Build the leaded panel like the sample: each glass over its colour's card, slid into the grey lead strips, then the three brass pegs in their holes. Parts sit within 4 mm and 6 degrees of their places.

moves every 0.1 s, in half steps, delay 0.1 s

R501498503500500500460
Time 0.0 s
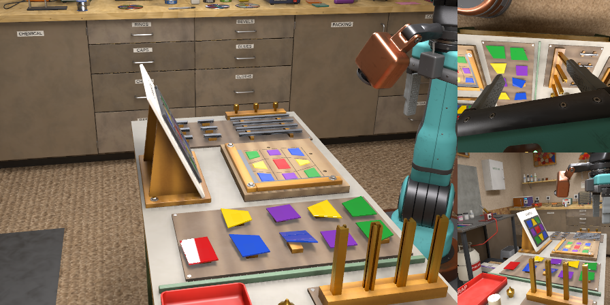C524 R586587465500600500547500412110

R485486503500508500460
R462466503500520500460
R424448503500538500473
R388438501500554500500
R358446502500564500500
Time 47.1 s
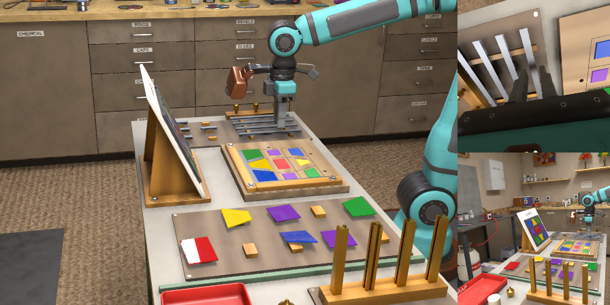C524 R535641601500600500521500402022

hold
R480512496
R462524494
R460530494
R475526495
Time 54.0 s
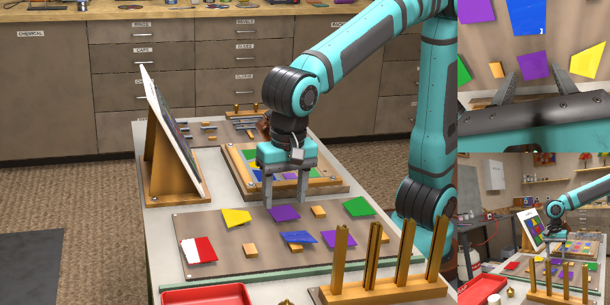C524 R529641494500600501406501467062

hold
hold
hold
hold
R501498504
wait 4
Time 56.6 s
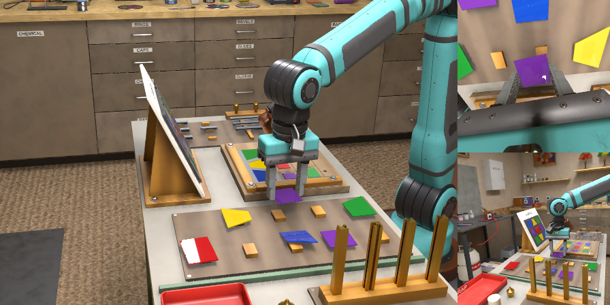C524 R530638501500600500405500469052

R537480654500512500500
R536498651500512500500
R534514638502512501500
R527528609502510499500
R520536575502508499500
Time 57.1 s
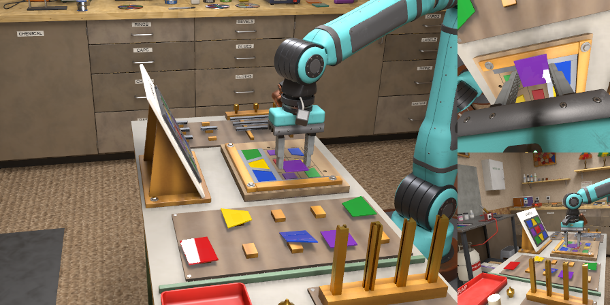C524 R537636529500600499403500477052

R513530542
R506518520
hold
hold
hold
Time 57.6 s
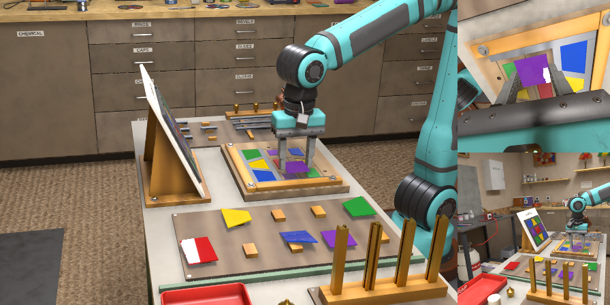C524 R539641536500600500402500480052

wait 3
R502498500
hold
hold
R502510500
R502522502
R502528502
R502524502
R502514502500500502500
R502504500500500502510
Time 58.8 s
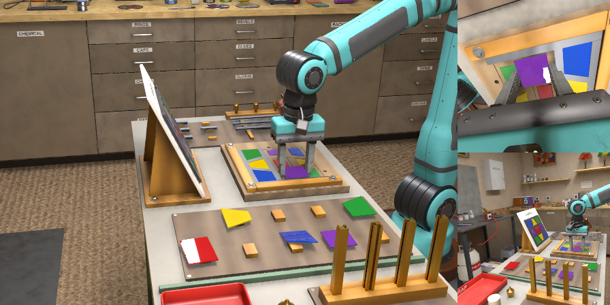C524 R539644536501600500402501480052

R502500500500500502504
R500498500
R500492500
R506484501
R529484506
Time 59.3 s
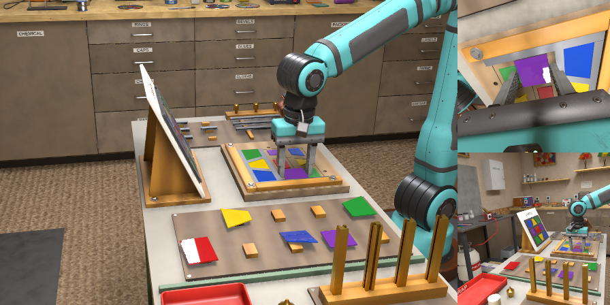C524 R539645536500600500402500480056

R549490508
R549502510
R532510505
R503510495
R485504485
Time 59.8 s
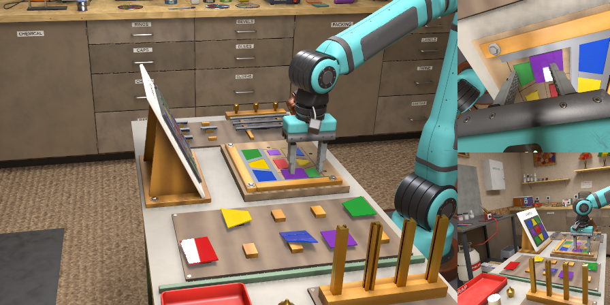C524 R545644537499600500402499480056

R475500481
R475500481
R482500486
hold
hold
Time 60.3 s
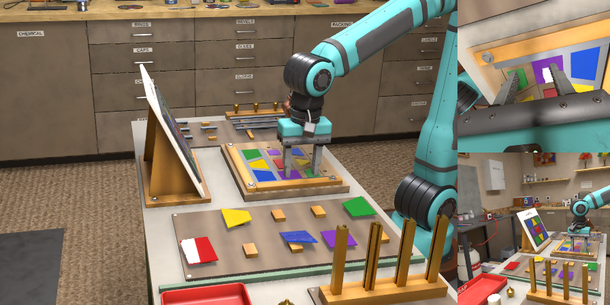C524 R542644534499600500402499480056

hold
hold
R500488500
R497474504500496500465
R482462519500486500500
R461456539500472500500
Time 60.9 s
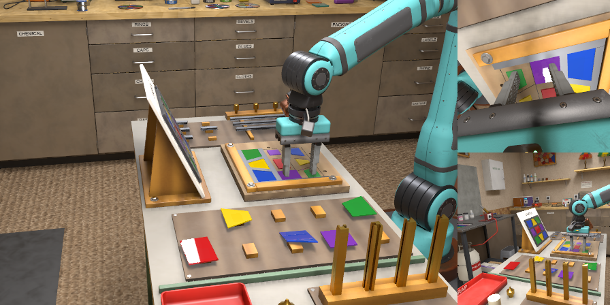C524 R541643534500600500402500479042

R431460569500454500500
R407466591500440500500
R391472607500432500500
R383480615500428500500
R380486619502426501500
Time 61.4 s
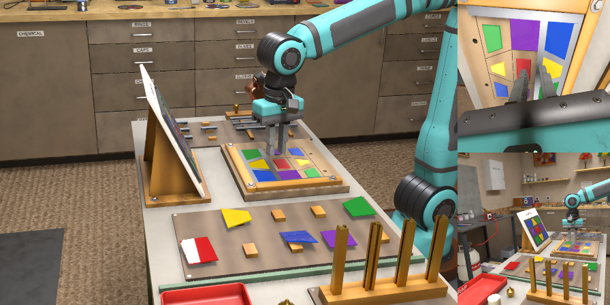C524 R526636548500600499415500448021

R379490620502426501500
R380492621502426501500
R379494620501426501500
R379498618501426502500
R378502618501426502500
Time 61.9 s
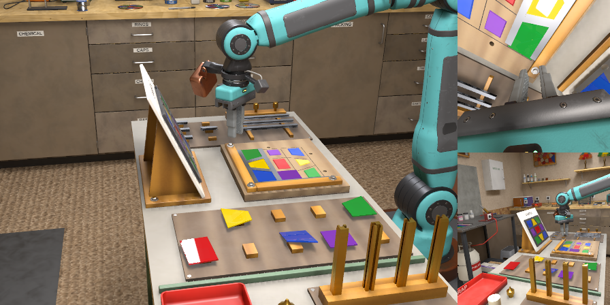C524 R502634571501600499450500413021

R378506618501426502500
R380508617501426502500
R386514613501428502500
R396518605500434502500
R416524584500446502500
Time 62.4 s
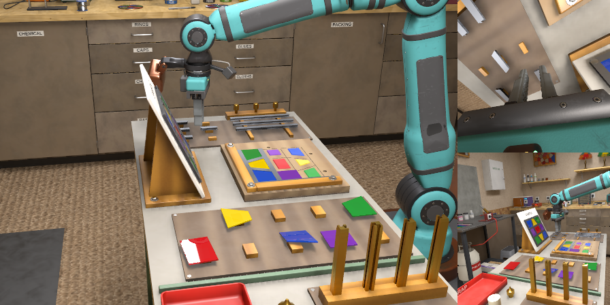C524 R479636593501600499497499400021

R439528561502458502500
R465520535502474502500
hold
R495502505
hold
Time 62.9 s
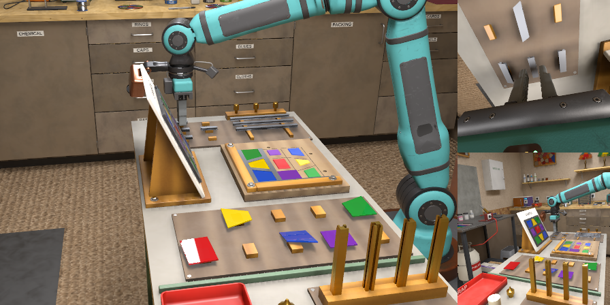C524 R469641603500600500520500402021

R502498500500500500500
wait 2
R502510498
R502522498
R502528498
R502524498
hold
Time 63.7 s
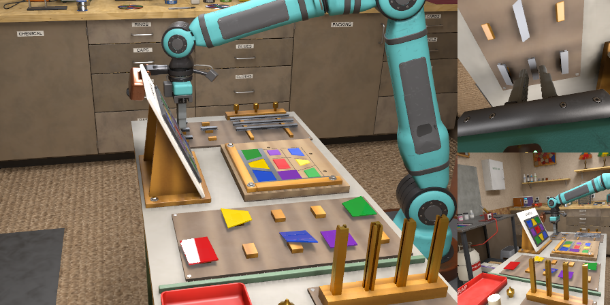C524 R469643603500600500520500402021

R502504498500502500487
hold
hold
hold
R502496500
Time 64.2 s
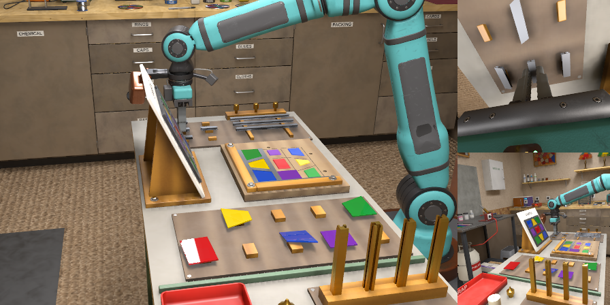C524 R469645603500600500520500402011

R502486500
R508474500
R532466494
R564462486
R601462463
R624462439
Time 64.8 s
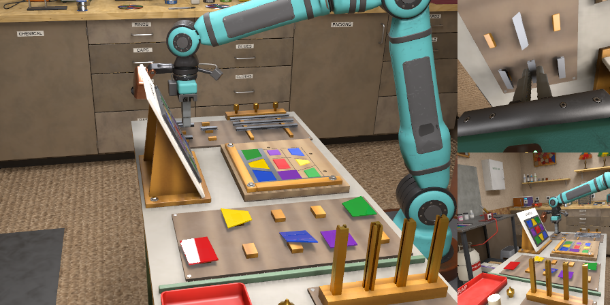C524 R474641602500600500520500402011

R636466413500498500500
R637472395
R632478384
R627484377
R623488372
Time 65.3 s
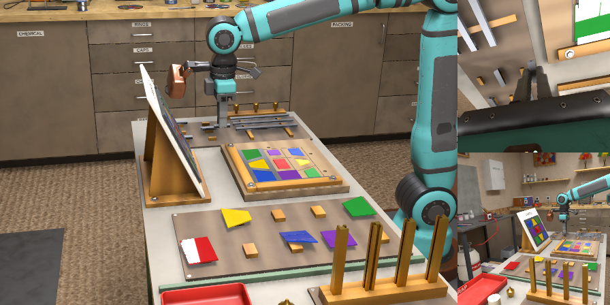C524 R499635585500600500520500402011

R621494368
R618498365
R615502363
R607510367
R597516377
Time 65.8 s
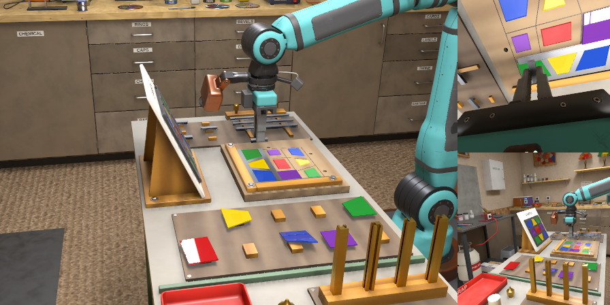C524 R521635559500600501520501402011

R576524399
R554530426
R532524456
hold
hold
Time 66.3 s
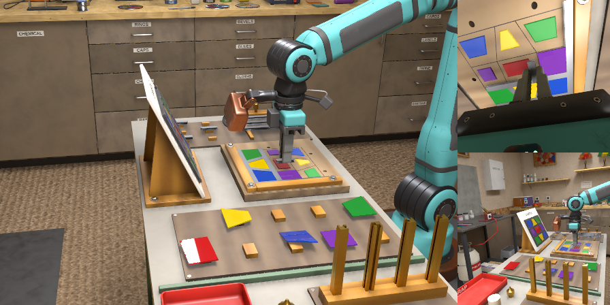C524 R534640543500600500520500402011

hold
hold
R500510500
R500520500
R496526499
R494522499
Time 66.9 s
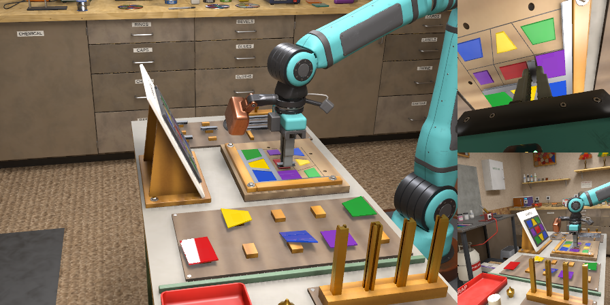C524 R534642542500600500520500402011

R494514501
R498506502500500500510
R500502500500500502504
hold
hold
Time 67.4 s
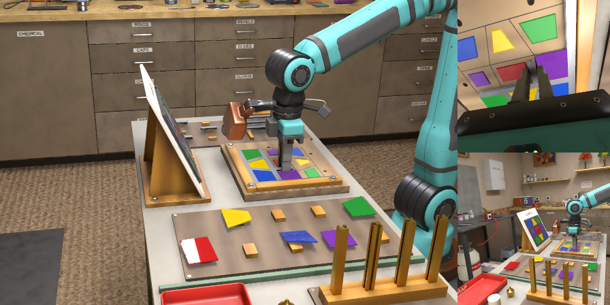C524 R533644542500600500520500402015

R502498500500500500500
R501498494
R502498488
R503498484
R503498484
hold
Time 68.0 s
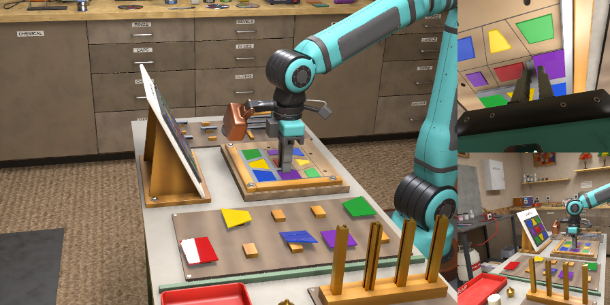C524 R533644540500600500520500402015

hold
hold
R500498500500500500503
R500494502
R500484502
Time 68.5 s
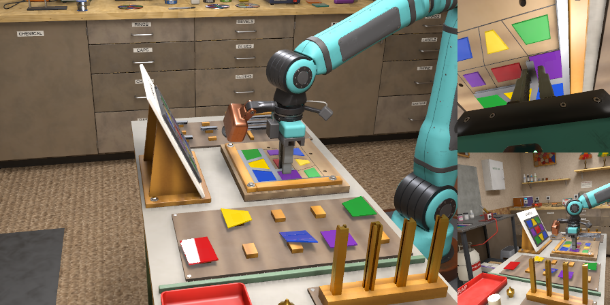C524 R533644539500600500520500402016

R500472500500502500540
R496460481500512500540
R489454453500526500523
R478458414500544500500
R468466382500556500500
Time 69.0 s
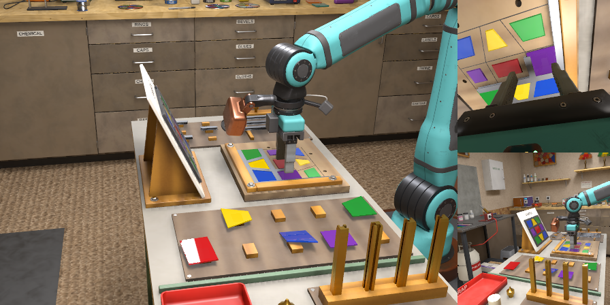C524 R533640537500600500516500401063

R462476361500564500500
R455484351498568500500
R452490349498570500500
R447494350498570500500
R443498352500570500500
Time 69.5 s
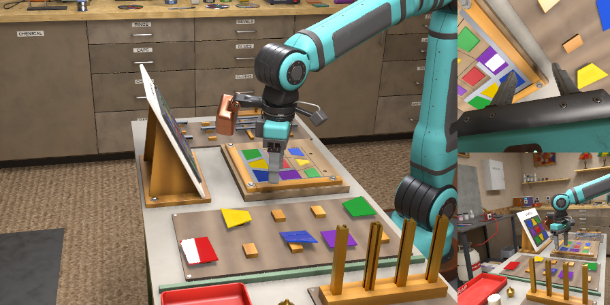C524 R525635512500600500475500403063

R438500354500568500500
R432504358500568500500
R426508360498568501500
R418512367498570501500
R408516375499570501500
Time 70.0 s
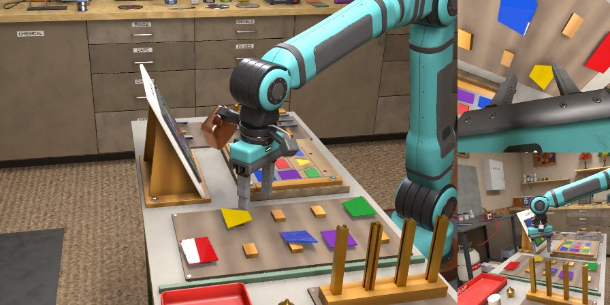C524 R512635483500600501434501425063

R401520392499566501500
R398522409497562500500
R408522435498550499500
R426518460498540499500
R451510481
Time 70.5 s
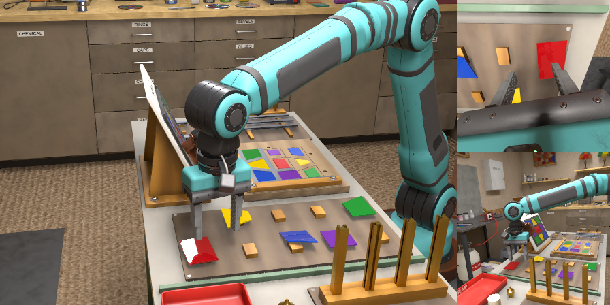C524 R494639462500600500408500460063

R477504494499512502500
R492498499
hold
hold
hold
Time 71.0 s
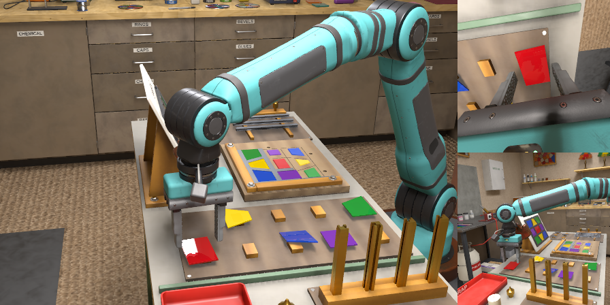C524 R488641459500600500405500470063

hold
hold
R501496504
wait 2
R501512504
R501526504
R501530504
R499524502
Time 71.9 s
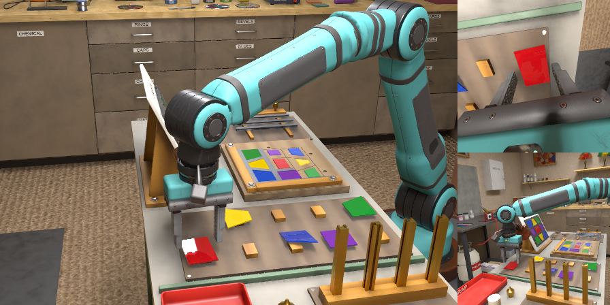C524 R488643460500600500405500470063

hold
R501506503498502499484
R501500503
hold
R501498503500500500500
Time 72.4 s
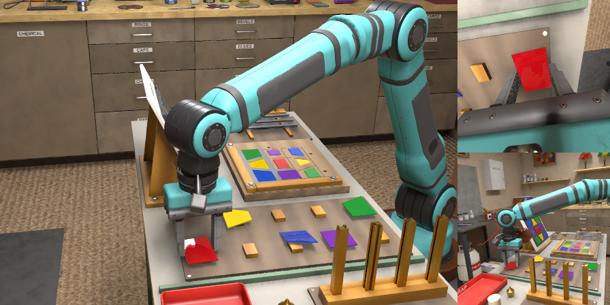C524 R488646460500600500404500471052

R501496502
R501486502
R505474506
R521462521
R541456544500502500500
R565454583
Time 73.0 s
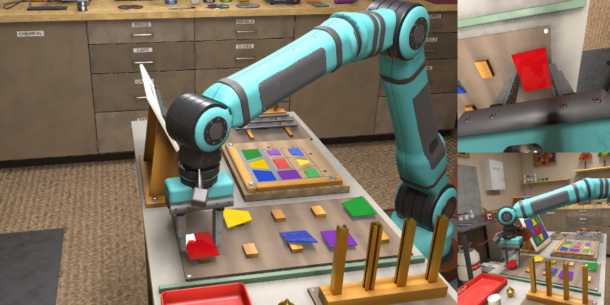C524 R489643461500600500404500471052

R578456614500504500500
R586464639500504500500
R585472650500504500500
R583480658501504498500
R582484658501504498500
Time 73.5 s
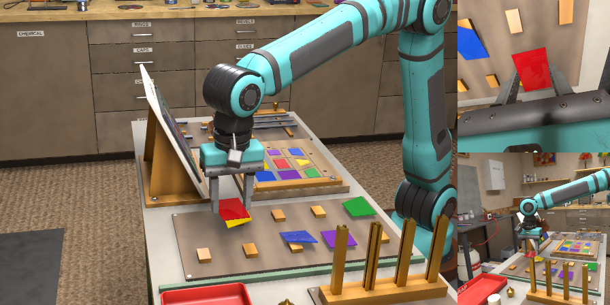C524 R504636484500600499404500473052

R577488661502504499500
R578490661502504501500
R576494662502504501500
R576496661502506501500
R574500662
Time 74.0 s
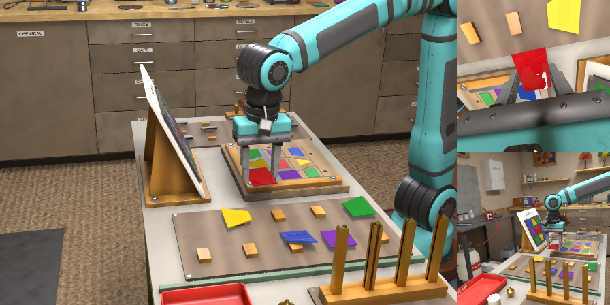C524 R517635511500600500403500475052

R573506661502506500500
R570512655
R563518642500504500500
R550524614
R537530584
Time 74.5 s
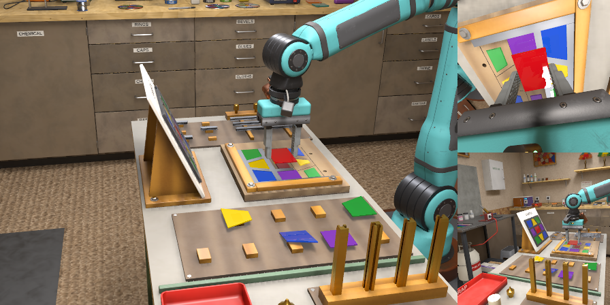C524 R532637544500600499402500479052

R522524550
hold
hold
hold
hold
hold
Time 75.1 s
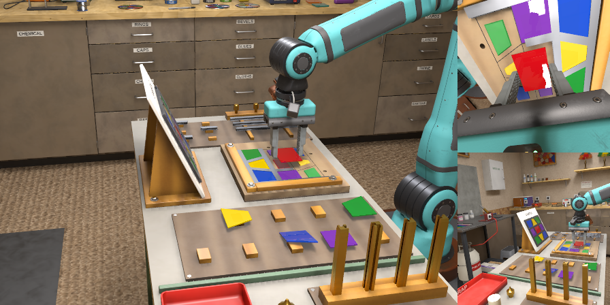C524 R536641553500600500402500479052

R502496500500502500500
R500504500
R500518500
R500526500
R502526500
R502518500
hold
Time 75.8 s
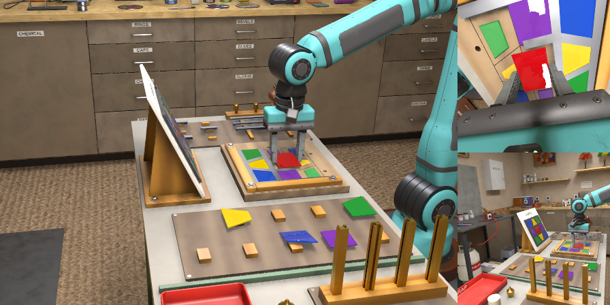C524 R535644552500600500402500480052

R502502500500500500510
R502498500500500500504
R500498500
hold
R502494500
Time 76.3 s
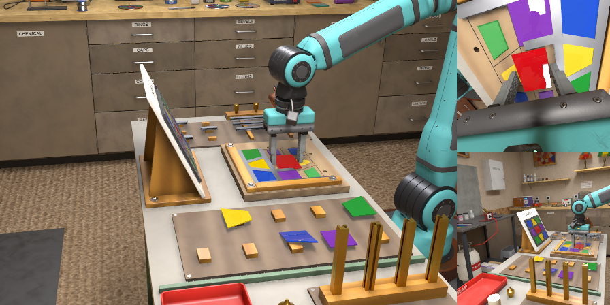C524 R536645552500600500402500480056

R502486500
R516484503
R541486508
R552496513
R545506511
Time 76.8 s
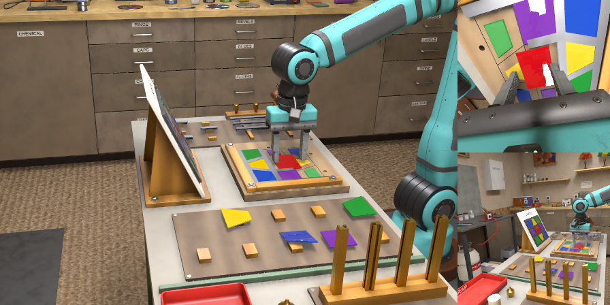C524 R538643553500600500402500480056

R518512502
R492508488
R477502481
R474500478
R479500483
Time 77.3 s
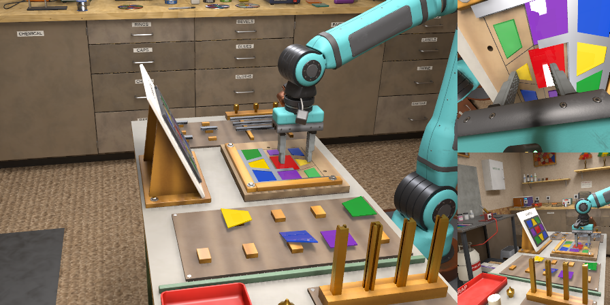C524 R541644553500600500402500480056

R488500489
hold
hold
hold
R500488500
R498474502500496500465
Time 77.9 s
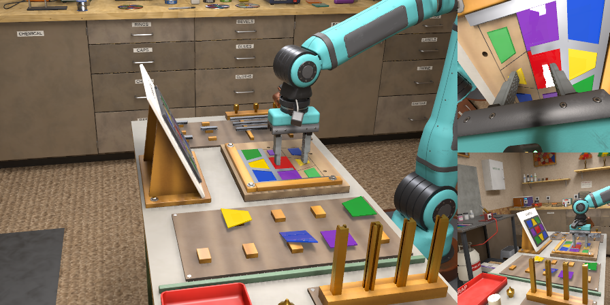C524 R538644550500600500402500480056

R482462511500484500500
R460454524500468500500
R429458543500448500500
R401464558500432500500
R384474572500420500500
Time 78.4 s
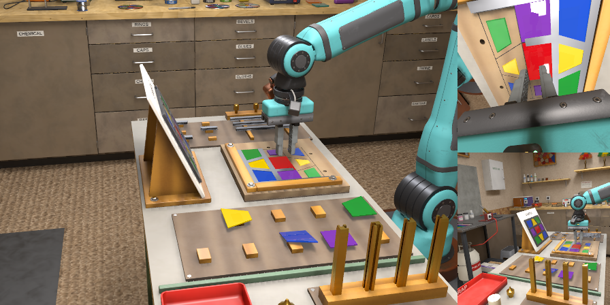C524 R533638553500600500405500467021

R376480578500416500500
R373486580501416503500
R373490579500416503500
R372494579500416503500
R371498580501414502500
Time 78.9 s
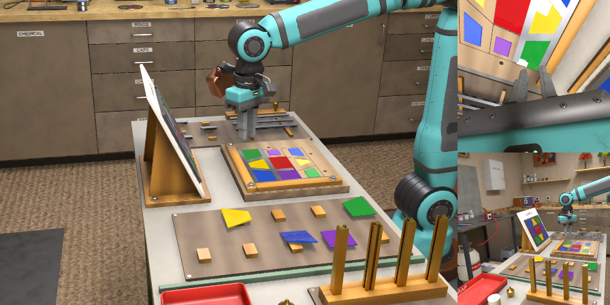C524 R509635567501600500436500423021

R370504579501414502500
R373508578501416502500
R379514572501420502500
R388518567500426502500
R412524555500438502500
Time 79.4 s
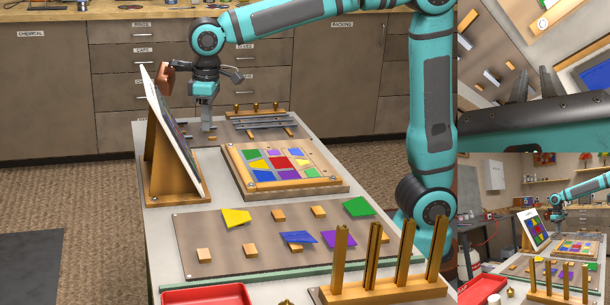C524 R484636582500600500488500401021

R437528539500452502500
R466522522500470500500
hold
hold
hold
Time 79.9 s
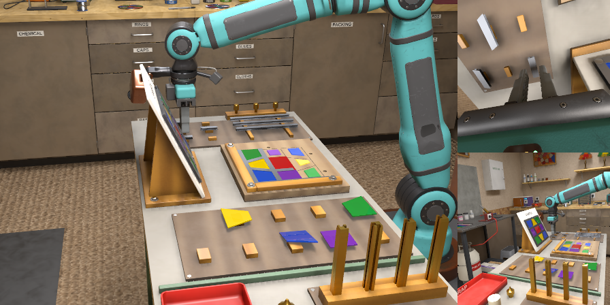C524 R472640590501600500520500402021

hold
hold
hold
hold
R503498496
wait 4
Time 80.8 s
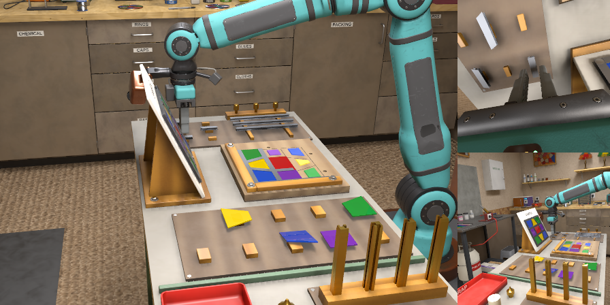C524 R472641589500600500520500402021

R504510499
R504522499
R502528498
R502522500
R502512500
hold
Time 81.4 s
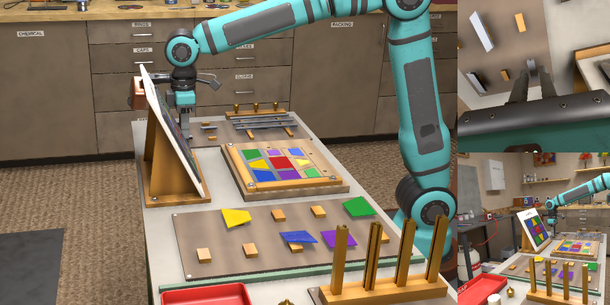C524 R472645589501600500520500402021

hold
hold
R502498498502500502487
hold
hold
R502498498500500500500
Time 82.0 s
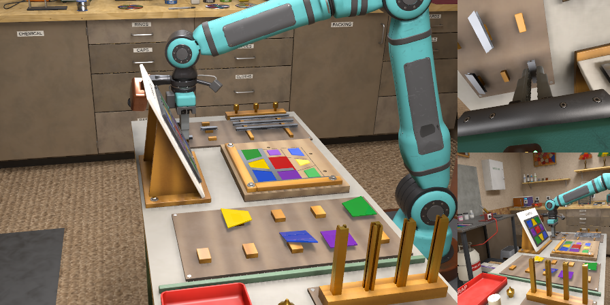C524 R472645589500600500520500402012

R502492500
R502480500
R516470501
R541464500
R575462493
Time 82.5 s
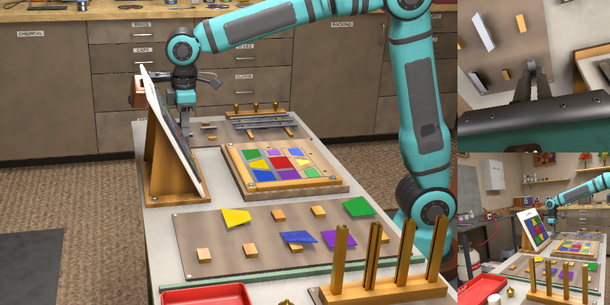C524 R472643590500600500520500402011

R608460483
R627462467
R638466452
R638474440
R636480431
